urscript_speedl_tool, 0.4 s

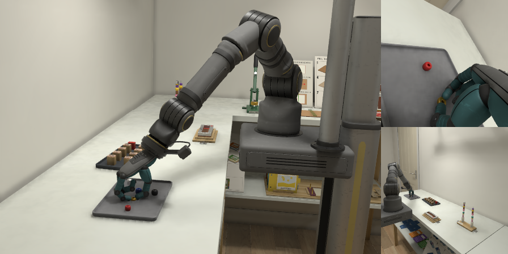R -118 373 845, 0 100 0, -92 0 -39, 2, tips 14 29 90, 15 50 91, 5 37 58. Base. Camera 1174, 1 23 97, 100 -3 0

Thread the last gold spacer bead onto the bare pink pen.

speedl(in_tool([0.000, 0.000, 0.000, 0.00, 0.00, 0.00]), a=5)
rq_move(255)
set_thumb([0.000, 0.005, -0.003])
set_index([0.000, 0.000, 0.000])
set_middle([0.000, 0.000, -0.006])
set_base([0.000, 0.000, 0.000])
